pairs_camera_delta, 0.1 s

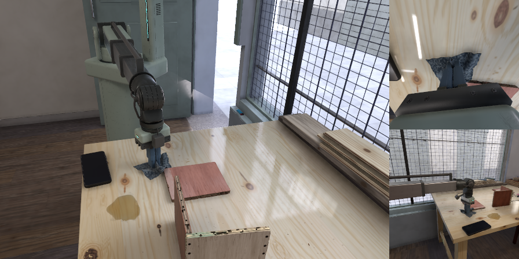R -127 102 934, -2 87 48, 83 -25 49, 6. Camera 559, 2 -87 -49

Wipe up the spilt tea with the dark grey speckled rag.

position x=+0 y=+2 z=+1 grip=+1
